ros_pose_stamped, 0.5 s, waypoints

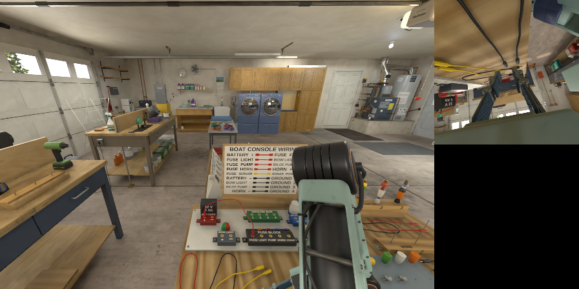R 292 -1 57, 5 78 -62, -100 7 0, 30. Base. Camera 13 136 684, 94 1 -34, 1 -100 0
pose: {position: {x: 0.2919, y: -0.0014, z: 0.0569}, orientation: {x: -0.613, y: 0.658, z: 0.299, w: 0.319}}
gripper: {position: 0.0303}
base: {forward: 0.0000, left: 0.0000, turn_left: 0.000}

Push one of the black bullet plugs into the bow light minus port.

pose: {position: {x: 0.2936, y: 0.0200, z: 0.0352}, orientation: {x: -0.617, y: 0.654, z: 0.301, w: 0.317}}
gripper: {position: 0.0244}
